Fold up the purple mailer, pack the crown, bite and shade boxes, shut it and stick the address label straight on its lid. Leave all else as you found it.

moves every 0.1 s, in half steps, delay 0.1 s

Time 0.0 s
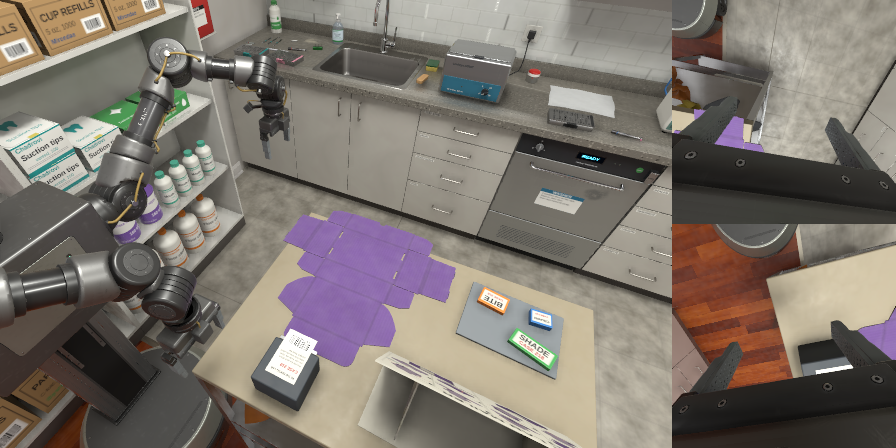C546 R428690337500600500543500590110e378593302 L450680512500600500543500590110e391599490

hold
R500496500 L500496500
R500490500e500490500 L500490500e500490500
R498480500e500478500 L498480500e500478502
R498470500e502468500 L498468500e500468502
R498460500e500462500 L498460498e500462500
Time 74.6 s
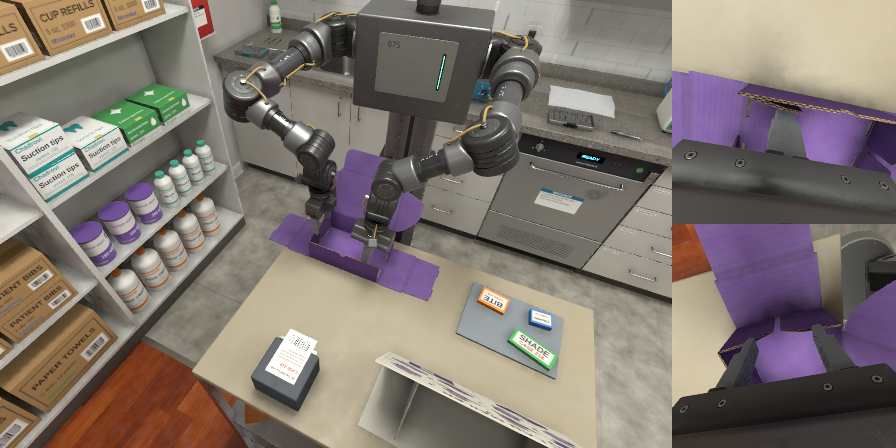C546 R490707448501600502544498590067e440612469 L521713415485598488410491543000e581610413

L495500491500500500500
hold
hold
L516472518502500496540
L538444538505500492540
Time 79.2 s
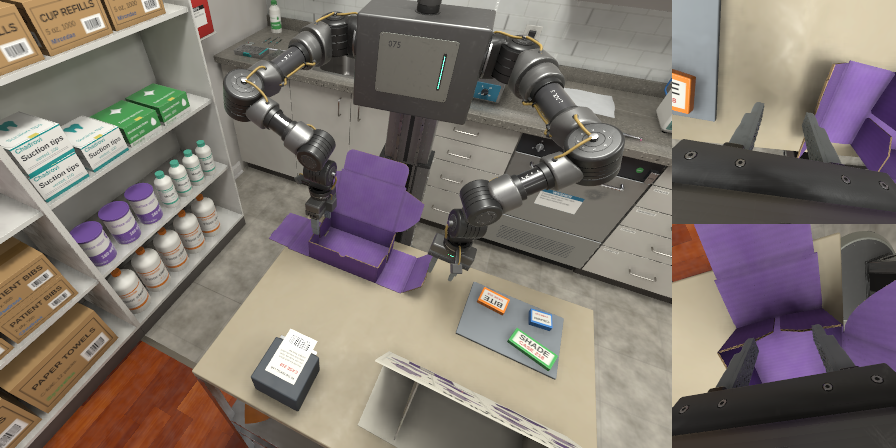C546 R490708448501600502544498590067e440611469 L575711404493600504411492544049e631609404

L541526476496500496500
L540544478497500494500
L526556485499500494500e496528504
L502552496e484530502
L483538504500500502500e488526503
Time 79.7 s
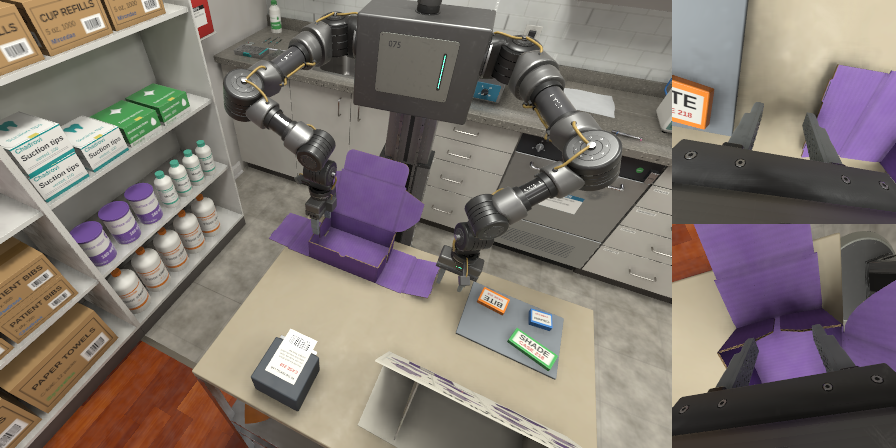C546 R490708448501600502544498590067e440611469 L583721400497600502410496544050e633613405

L479514506507500515500e514512503
L481496506513500527500e551506509
L479486506517500534500e563506513
L477488510517500534500e555510514
L462488516515500532500
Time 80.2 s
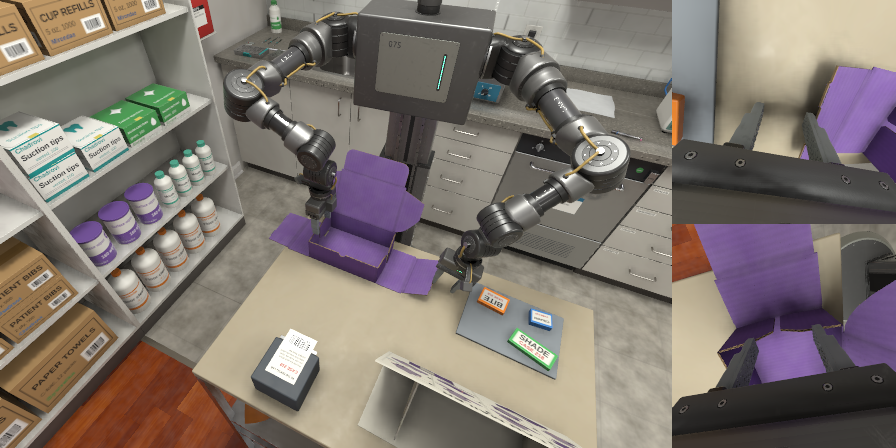C546 R490708448500600502544498590067e440611469 L579722402477597511413475543049e640617407

L445486523513500527500
L439474528512502521500
L447462523509500515500
L450452521509500515500
L447454523508500517500
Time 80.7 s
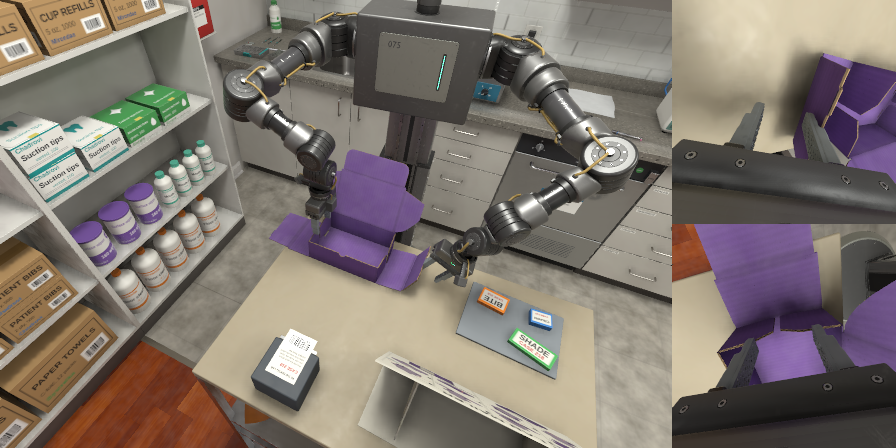C546 R490708448501600502544498590067e440611469 L567714408458588520421453539049e646618409

L443462524509500515500
L439470526507500513500
L437480528
L437492528
L435500529e445502488
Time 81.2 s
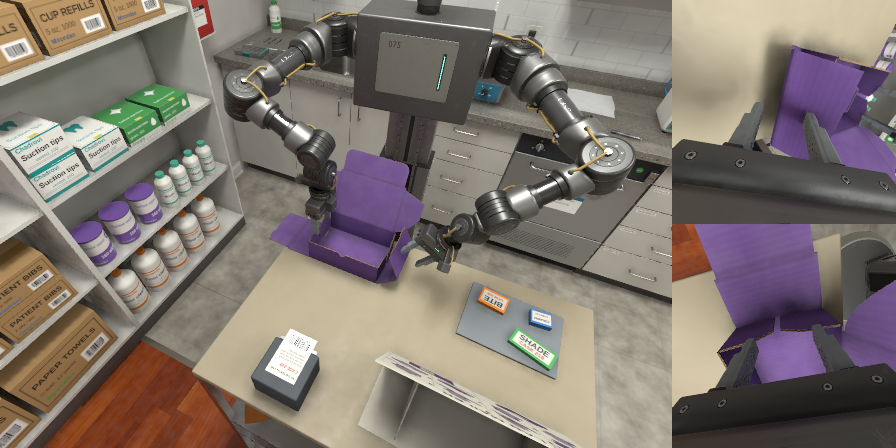C546 R490708448501600502544498590067e440611469 L553705415449582525426443536050e643618408

L437508528498500496500e439504490
L441512526497500492500
L445514523495500489500
L454518513488498485500
L466518502480496482500
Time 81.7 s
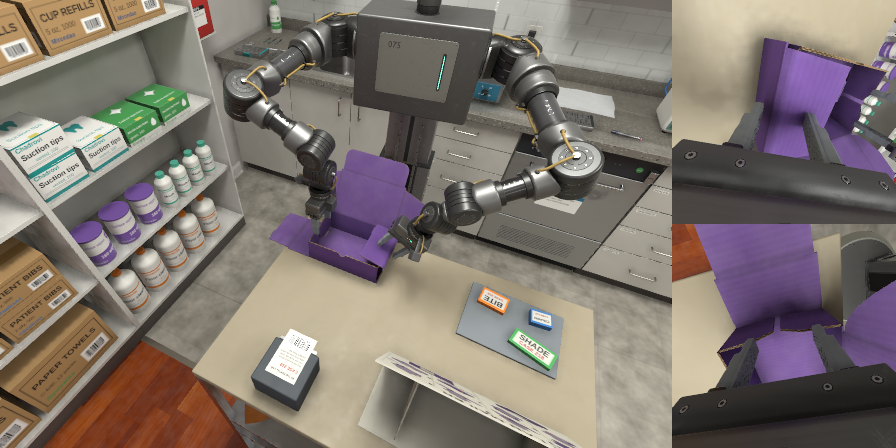C546 R490707448501600502544498590067e440611469 L537707422453586522423448538050e627620406

L477516492474494479500
L483516486470494479500
L486518482468494481500
L488518481466492482500
L488520481465492484500
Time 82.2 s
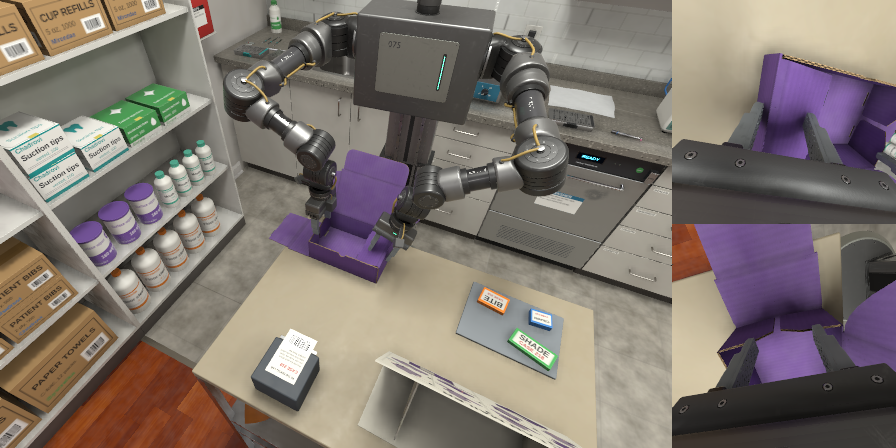C546 R490707448501600502544498590067e440611469 L533711421469595496414473543050e609617406

L488520479465494484500
L488520477463496488500
L491520475463498492500
L499520474468498497500
L509520475478498500500
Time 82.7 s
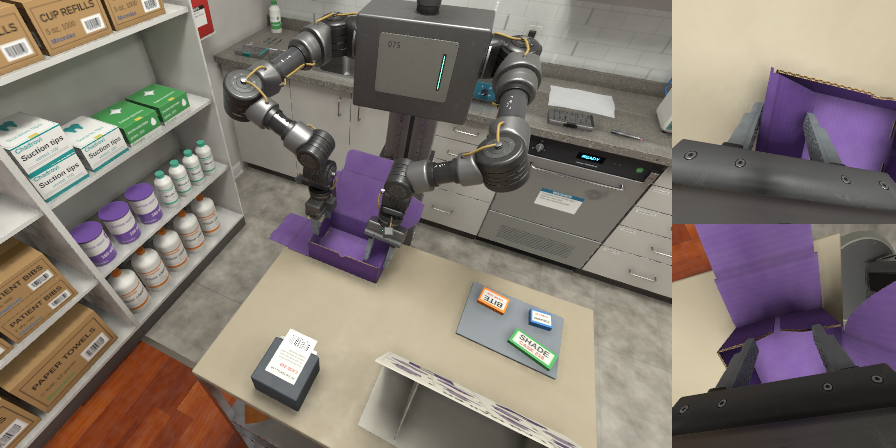C546 R490708448501600502544498590067e440611469 L530715416479591464411497545050e591619410

L516520478488498501500e500510504
L516520482494500499500
L509514489
L505508494
hold
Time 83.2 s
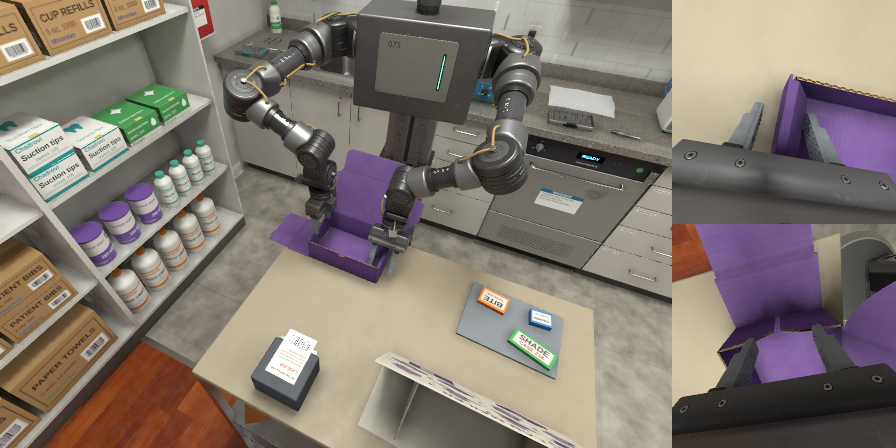C546 R490707448501600502544498590067e440611469 L534719412478587456410500544050e590621411

hold
L498504498500500500460
L498504498500500500460
L498502498500500500460
L498502498500500498460
